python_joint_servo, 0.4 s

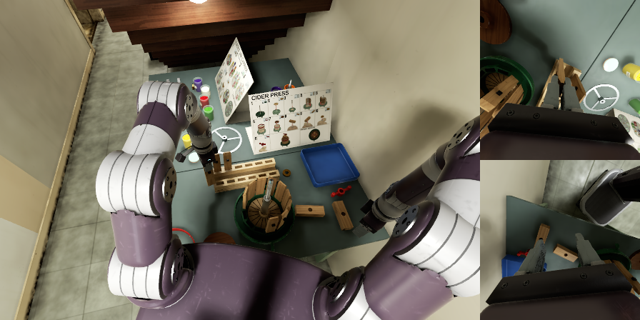R joints 29 35 27 111 0 8 -80, 340 -342 215, 0 0 -100, -78 63 1, 60. L joints 6 35 41 77 0 27 -59, 469 229 215, 0 0 -100, 80 60 0, 11. Torso joints 885. Base. Camera 15 12 970, 55 11 -83, 19 -98 0
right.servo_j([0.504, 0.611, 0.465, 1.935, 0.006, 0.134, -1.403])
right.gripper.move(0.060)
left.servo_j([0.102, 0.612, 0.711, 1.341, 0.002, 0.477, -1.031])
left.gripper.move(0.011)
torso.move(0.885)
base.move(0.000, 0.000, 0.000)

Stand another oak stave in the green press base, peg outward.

right.servo_j([0.505, 0.610, 0.465, 1.936, 0.006, 0.133, -1.405])
left.servo_j([-0.017, 0.469, 0.790, 1.501, -0.006, 0.382, -1.013])
left.gripper.move(0.000)
